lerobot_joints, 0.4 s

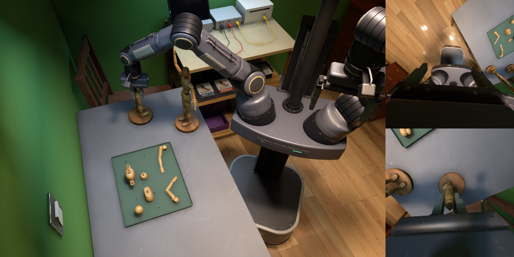R joints 41 29 -53 87 27 55 -115, 157 -661 152, 1 -1 -100, 31 -95 1, 24. L joints -41 19 1 59 -17 115 37, 371 72 547, 0 0 -100, 0 -100 0, 110. Torso joints 583. Base. Camera 971 -83 1088, -60 -23 -77, -35 94 -1
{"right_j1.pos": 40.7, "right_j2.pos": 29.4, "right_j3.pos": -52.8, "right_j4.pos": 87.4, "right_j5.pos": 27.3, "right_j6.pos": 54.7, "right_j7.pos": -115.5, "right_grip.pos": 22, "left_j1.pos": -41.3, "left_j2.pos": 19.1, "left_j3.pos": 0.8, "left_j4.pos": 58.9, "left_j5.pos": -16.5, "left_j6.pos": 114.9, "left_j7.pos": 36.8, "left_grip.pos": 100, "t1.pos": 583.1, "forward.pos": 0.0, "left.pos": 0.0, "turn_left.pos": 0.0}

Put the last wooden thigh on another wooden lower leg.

{"right_j1.pos": 41.7, "right_j2.pos": 30.6, "right_j3.pos": -51.9, "right_j4.pos": 87.6, "right_j5.pos": 28.1, "right_j6.pos": 53.6, "right_j7.pos": -116.1, "right_grip.pos": 0, "left_j1.pos": -41.4, "left_j2.pos": 19.2, "left_j3.pos": 0.8, "left_j4.pos": 58.7, "left_j5.pos": -16.6, "left_j6.pos": 115.0, "left_j7.pos": 36.8, "left_grip.pos": 100, "t1.pos": 582.7, "forward.pos": -0.2, "left.pos": 0.0, "turn_left.pos": 0.0}
